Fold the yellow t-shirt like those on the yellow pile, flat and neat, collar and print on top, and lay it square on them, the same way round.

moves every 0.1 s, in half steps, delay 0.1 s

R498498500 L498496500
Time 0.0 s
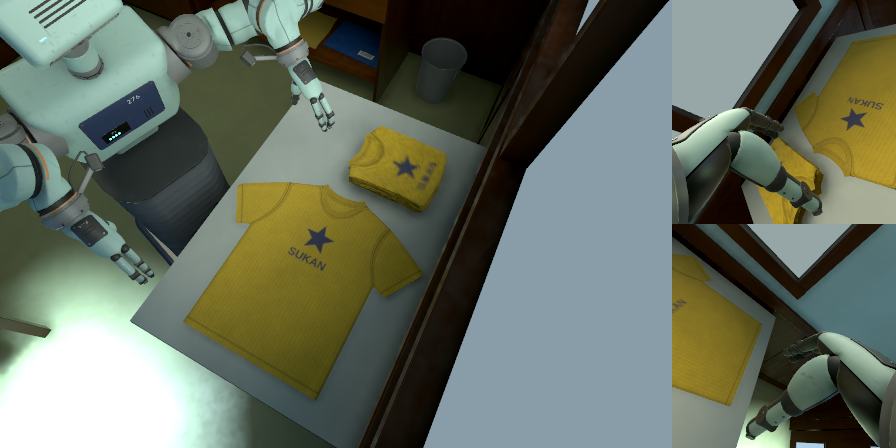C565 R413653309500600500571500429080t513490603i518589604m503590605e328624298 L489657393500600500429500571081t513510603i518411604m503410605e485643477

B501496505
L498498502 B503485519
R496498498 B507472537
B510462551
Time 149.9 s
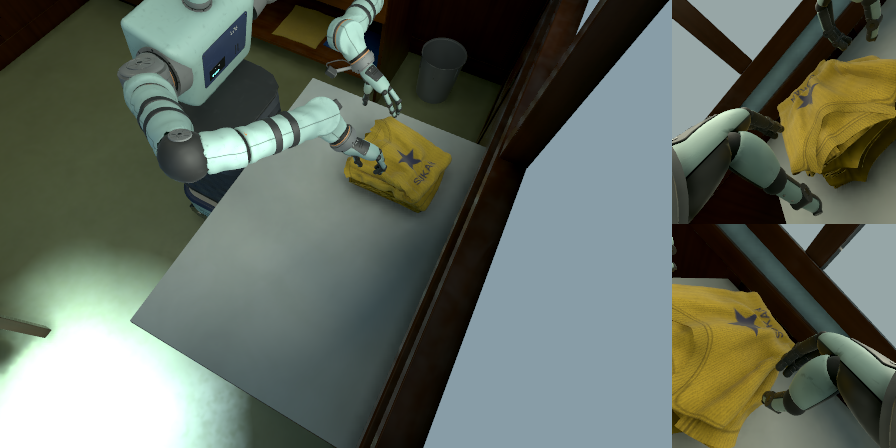C565 R523694385511599507594492467026t513520604i517558605m503561605e435634349 L532696432518597485423524559081t513510603i517412605m503411605e527668524

R489494527502488496500t500498501i500502501m500500501 L452516507495506488500
R489496527502488496500 L454518507495508490500
R489498525502488496500 L458520506493506491500
R489502525502488496500 L462524506493506491500
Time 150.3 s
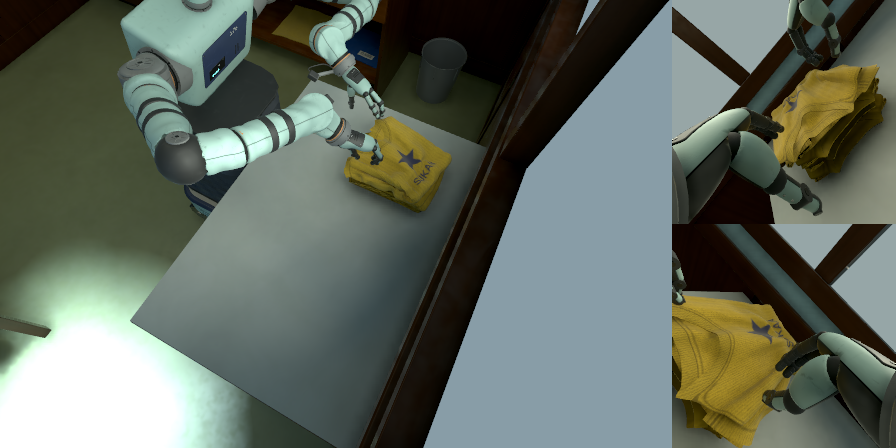C565 R521694391514599509596488476028t513519604i517560606m503561605e434635348 L522700433525594478428533561081t513510603i517412605m503411605e526673524

R491504527502490496500 L462528506493506493500
R493504525502492498500 L468528505493504495500e492528503
R494504519502492498500e506502503 L476526505495504494500
R495502513502494498500e504498504 L482518502498504496500
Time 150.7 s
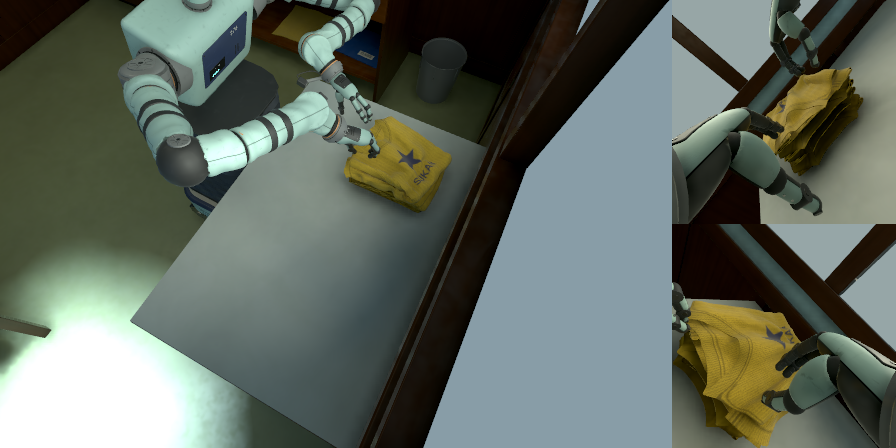C565 R520695396516598511598486483029t513519605i517560606m503561606e434636348 L515706434530592473432540562081t513510603i517412605m503411605e524681525

R497500508500496500500e504504502 L486512501498502498500
L492504501498500498500
hold
hold
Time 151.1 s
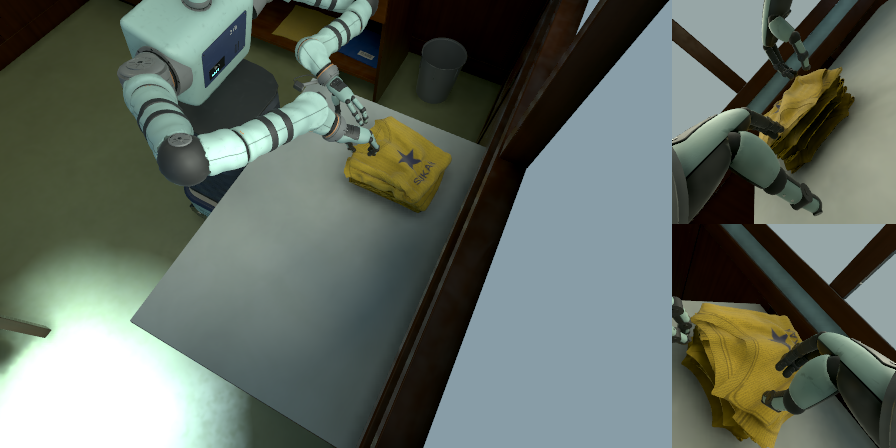C565 R520696397516598512598486486029t513519605i517560606m503561606e435636348 L513709434531590471434543562081t513510603i517412605m503411605e523684526

hold
hold
R496496502
hold
hold
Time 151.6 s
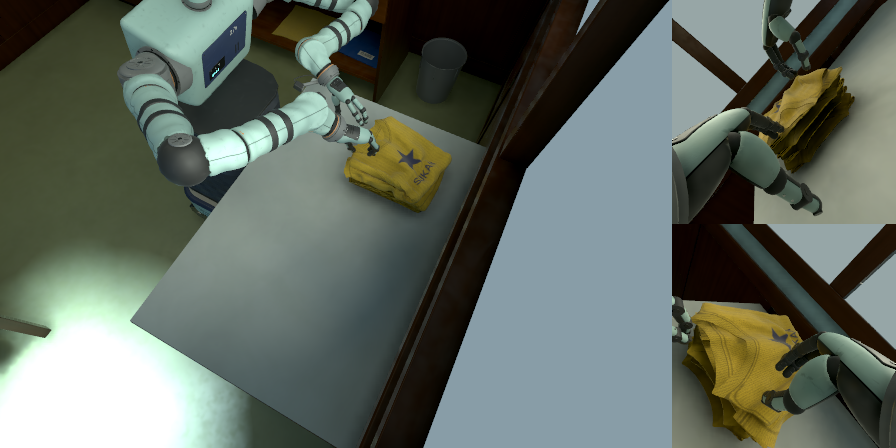C565 R520696397516598512598486486029t513519605i517560606m503561606e435636348 L514709434531591471434543562081t513510603i517412605m503411605e523684526

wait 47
R500498502500500498500 L498498500
R501498506 L500498498
R501500510 L502498496
R501500512498500498500 L504498496
